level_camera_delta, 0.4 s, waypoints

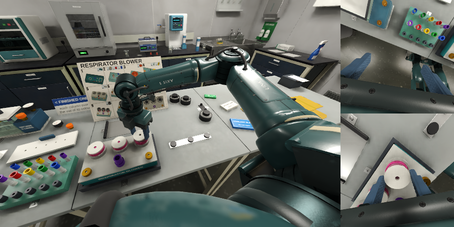R -122 363 290, 0 100 0, 92 0 -39, 54. L -531 210 41, 0 100 0, 90 0 43, 110. Base. Head -26 41. Camera 475, 0 66 75, 100 0 0

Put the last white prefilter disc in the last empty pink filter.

R501509500500500500491 L500500500 E500500
